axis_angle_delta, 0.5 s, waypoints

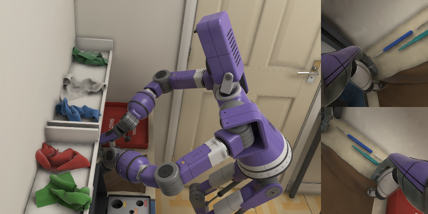R 597 -75 19, 0 0 -100, 100 1 0, 24, tips 15 27 124, 21 67 125, 4 67 126, -12 65 122. L 639 130 21, 0 0 -100, -100 -1 0, 25, tips 15 -27 125, 21 -67 125, 4 -66 125, -12 -66 121. Base. Camera 472 1266 1305, -7 -80 -59, -100 1 9

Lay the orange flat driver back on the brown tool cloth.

right position: 1.6 -0.2 0.0; rotation: 0.61 0.79 -0.06 0.6; gripper: 2.4; thumb: 0.0 -0.1 0.1; index: 0.0 -0.1 0.0; middle: 0.0 0.0 0.0; ring: 0.0 0.1 0.0
left position: 0.6 0.0 0.0; rotation: -0.10 -0.81 0.58 0.1; gripper: 2.6; thumb: 0.0 0.1 0.0; index: 0.0 0.0 0.0; middle: 0.0 -0.1 0.0; ring: 0.0 -0.1 0.0
base: 0.0 0.1 0.0
